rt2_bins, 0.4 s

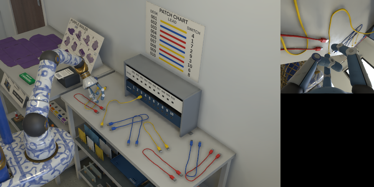R 491 254 59, 15 -63 -76, 20 -74 65, 31, tips 0 29 102, 18 10 147, -18 11 147. Base. Camera -157 -1238 1291, 43 68 -59, 85 -53 0

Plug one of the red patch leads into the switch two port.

0 132 128 116 128 129 129 200 128 128 128 128 128 128 128 128 128 128 128 128
